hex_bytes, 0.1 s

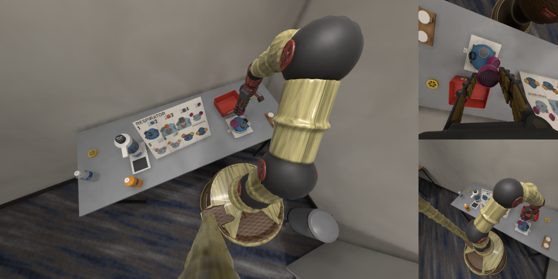R 199 716 532, -5 100 -2, -73 -5 -68, 56. Base. Camera 935, 0 91 41, 100 0 0

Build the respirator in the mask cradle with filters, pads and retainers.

84A74D82575E7B2887A73800800800
